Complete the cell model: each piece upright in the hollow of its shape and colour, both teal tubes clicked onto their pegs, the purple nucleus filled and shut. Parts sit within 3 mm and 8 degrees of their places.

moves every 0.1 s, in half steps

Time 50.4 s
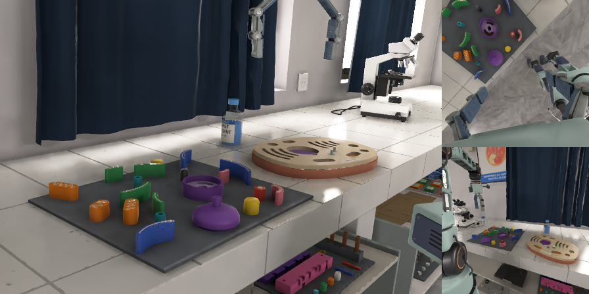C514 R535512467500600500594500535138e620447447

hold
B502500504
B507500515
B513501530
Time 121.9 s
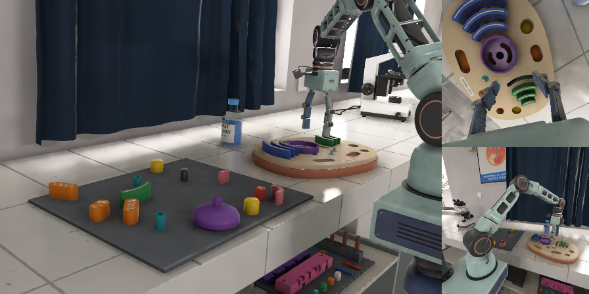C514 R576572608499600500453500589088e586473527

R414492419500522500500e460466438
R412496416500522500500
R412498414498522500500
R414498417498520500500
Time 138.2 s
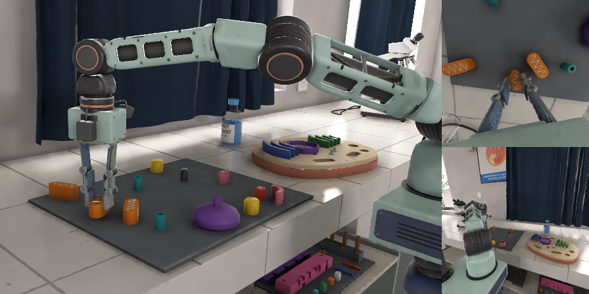C514 R443585470500600500596500473027e529508455

R519444526500504500500
R537438550500506500500
R555444570500508500500
R567456586500510500500
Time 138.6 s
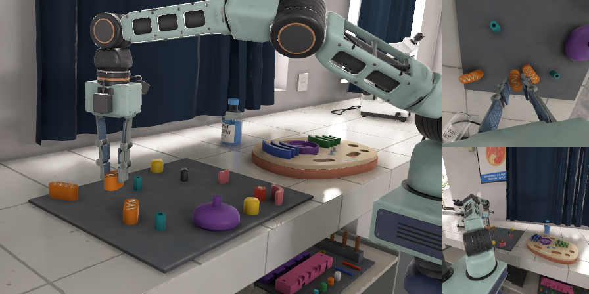C514 R450573480500600499595500470027e534494456

R572470596500512498500
R576480602500512498500e531450515
R576488602502512498500
R578494601502512498500
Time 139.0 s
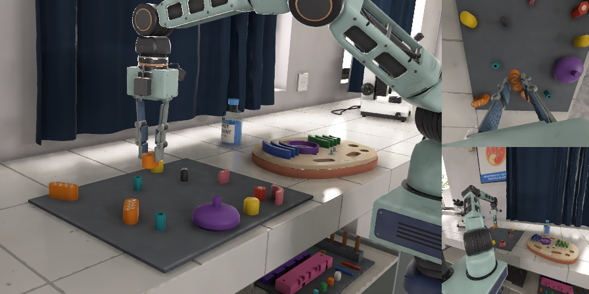C514 R467568502499600499592500461027e542482459

R578498603502512498500
R576500602500512498500
R576498600500512500500
R578498601500512500500
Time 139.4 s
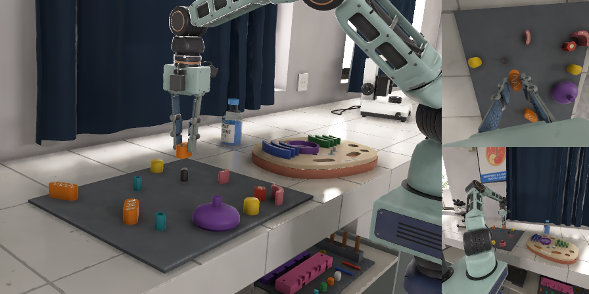C514 R484568524500600499588500453027e547475467

R578498603502512498500e510490539
R576500600502512498500e506496539
R578502601500512498500e507498545
R576500600500512500500e509500551
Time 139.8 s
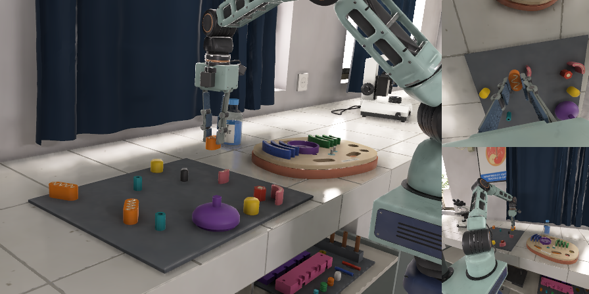C514 R501568546500600499584500445027e549473477

R578500601502512500500
R578500601502512500500
R576498598500512500500
R576500600500512500500
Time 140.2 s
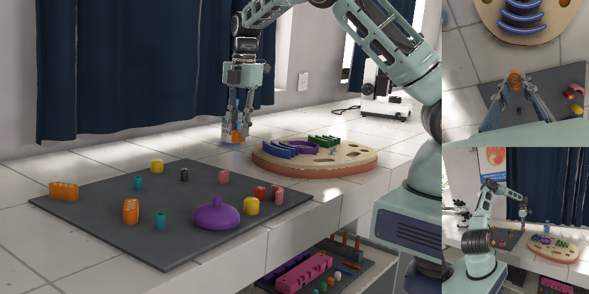C514 R518568568499600499578500438027e551474490

R578500601502512498500
R578500601502512498500e509526569
R576502600500512500500e513532572
R578504601500512500500
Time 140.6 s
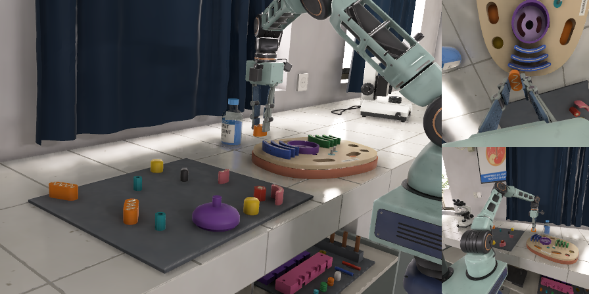C514 R535568590500600499572500431027e554480507

R578506599502512500500
R576510598502512500500
R573514594502512500500
R564522581502510500500
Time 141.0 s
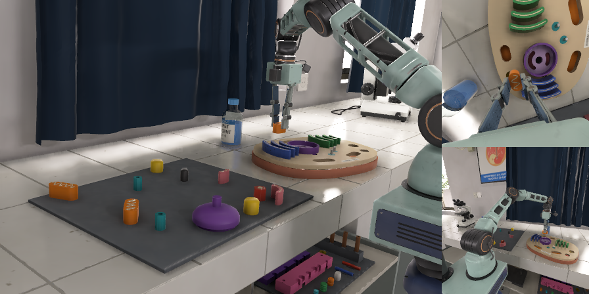C514 R551570611500600499566499424027e561489525

R550526564502508502500
R532528544
R519530526502502500500
R507522511
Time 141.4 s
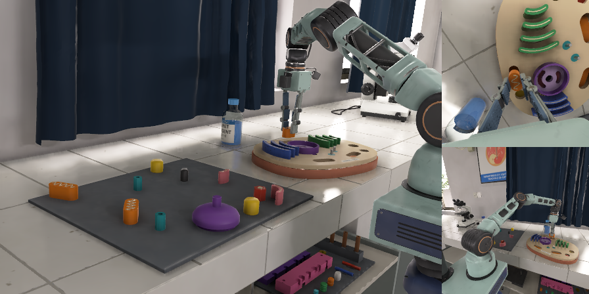C514 R559576622499600500563500422027e567496535

R502514502
hold
R500504500
R500500500
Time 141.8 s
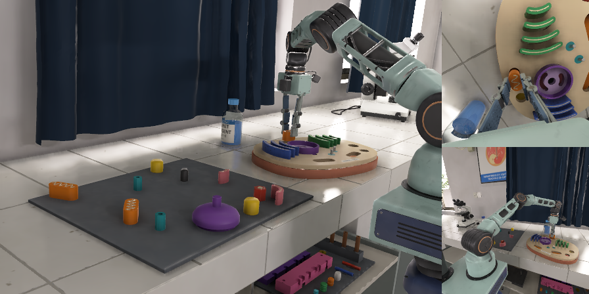C514 R560578622499600500563500422027e567497535

hold
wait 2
R500500500500502500500
R502502502500504500500
R502506502500504500500
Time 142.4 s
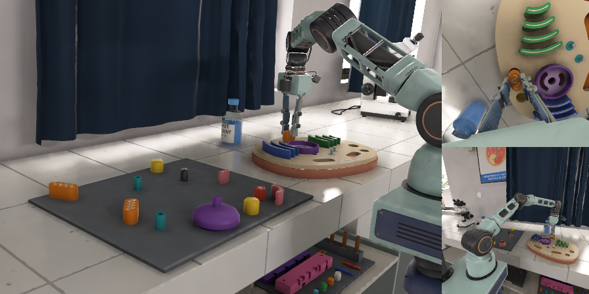C514 R560578622499600500561500421027e567497535

R502508502
R500508500500502500500
R500508500
R500508500
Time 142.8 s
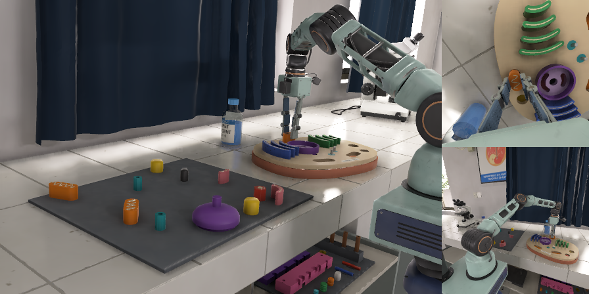C514 R560580622500600500560500420027e567498536

R500508500e494508501
R500510500
R500510500
R500508500
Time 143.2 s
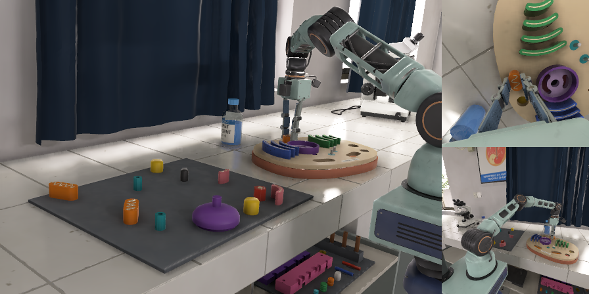C514 R560582623500600500560500420027e566499536

hold
hold
hold
R500500500500500500510
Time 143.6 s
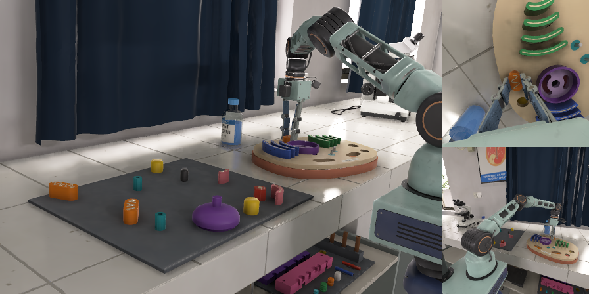C514 R560583622500600500560500420027e566500536

R500500500500500500509
hold
hold
R500494500
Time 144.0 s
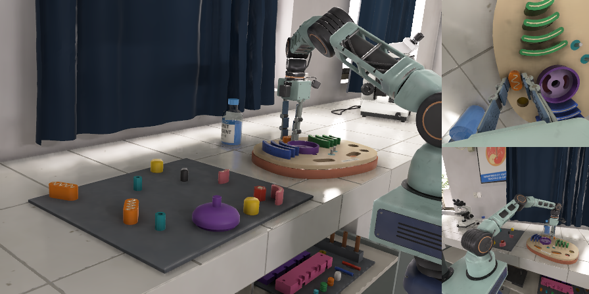C514 R560583622500600500560500420036e566500536

R500484500
R497468494
R490456485500496500500
R474454463500492500500
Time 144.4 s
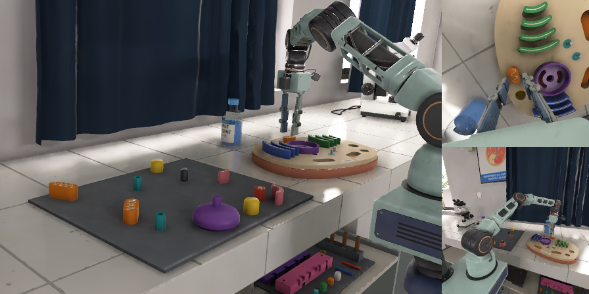C514 R558575620499600500562501421036e566496534

R457466435500488500500
R441478413500482500504
R436486403498480498500e461450415
R434490401498480498500e465458416
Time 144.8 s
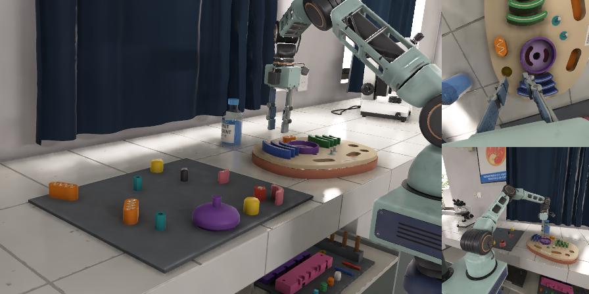C514 R546571601500600500572501430040e558484518

R432494400498482500500e472460419
R432496400498482500500e482464422
R434498401500480500500e486468424
R432500400498480500500
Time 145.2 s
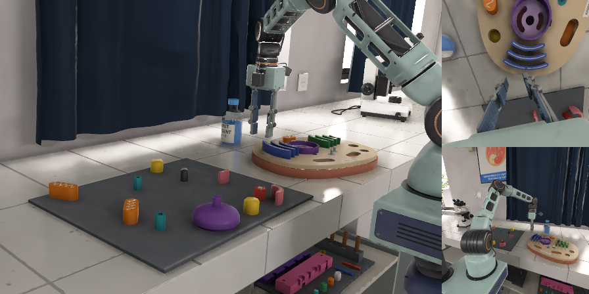C514 R531570579499600500581501441040e554476500

R434500403498480500500
R434500401498480500500
R432500398500480500500
R432500400500480498500
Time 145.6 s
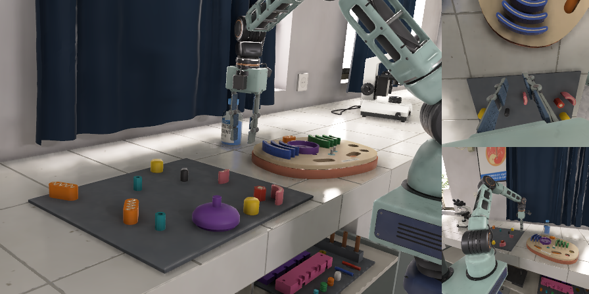C514 R517570557500600500589501454040e554470485

R432500400498480500500
R432500400498480500500e495494447
R434500401498482500500e494498447
R432500398498482500500e495500451
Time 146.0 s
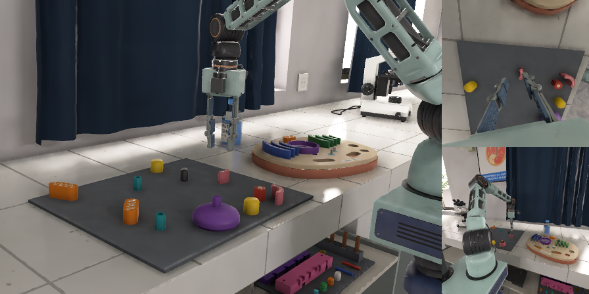C514 R502570535500600500595500468040e553469473

R434500403500480500500e497502455
R434500403500480500500e494506459
R434502399498480500500e492510461
R434502399498480500500e490514463
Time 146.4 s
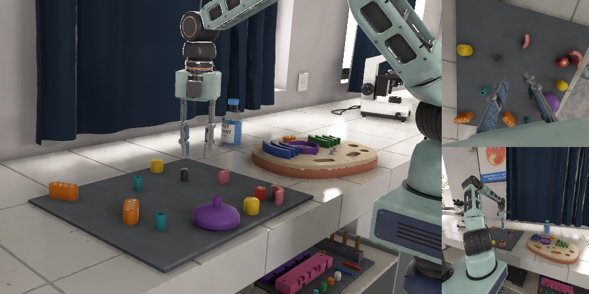C514 R487571513501600500599499483040e552470463

R432502400498480502500e488516465
R432504400498480502500
R432508398500480500500
R434510401500480500500
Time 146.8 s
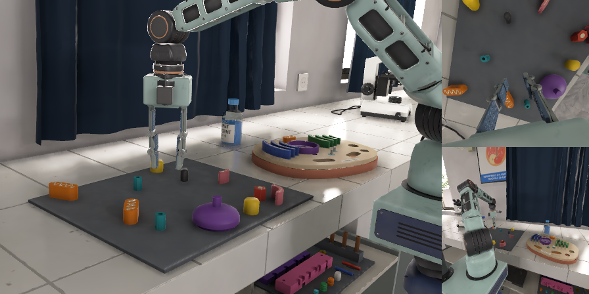C514 R472572492501600500600499498040e548475456

R436516401498480502500
R443522412498482502500
R453528429500486502500
R465532448500490502500
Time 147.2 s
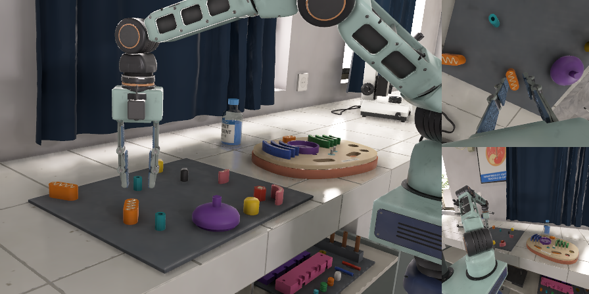C514 R461577474501600500599499510040e542483451

R479534470
R489528487498498502500
R496520496e493512493
R500510500
